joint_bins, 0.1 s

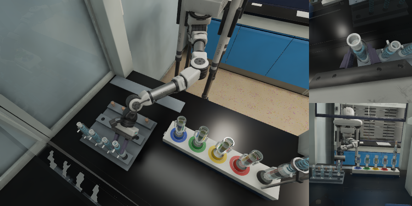R joints -28 92 92 60 121 49 -46, 1069 -23 175, 77 1 -64, 1 -100 0, 37. Torso joints 655. Base. Camera 1170 265 862, -47 -32 -82, -51 86 -4

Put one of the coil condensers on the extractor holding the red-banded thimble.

125 132 125 130 124 131 132 71 128 128 128 128
